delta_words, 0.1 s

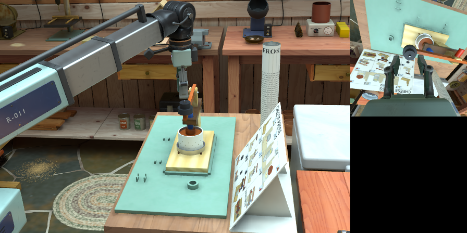R -2 505 1305, 0 100 1, -10 -1 99, 45. Base. Camera 1487, -2 41 91, 100 5 0

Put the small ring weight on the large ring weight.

R left 26 up 17 near 20 tipaway 0 B500500500
